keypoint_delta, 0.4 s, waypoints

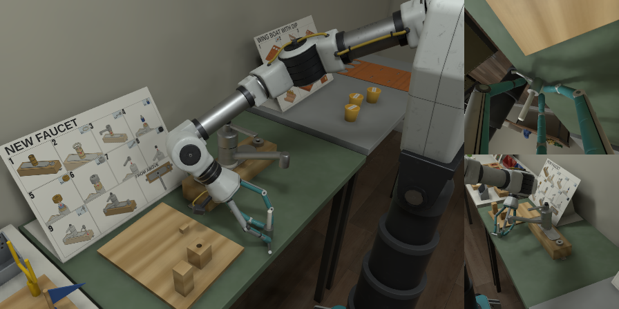R 86 690 704, 64 77 -1, 2 0 100, 33, tips 0 -47 200, 10 6 200, -9 5 200. Base. Camera 718, 0 56 83, 100 0 0

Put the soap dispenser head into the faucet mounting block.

R502502498500500505500500496t500505500i499500500m501500500 B500500500
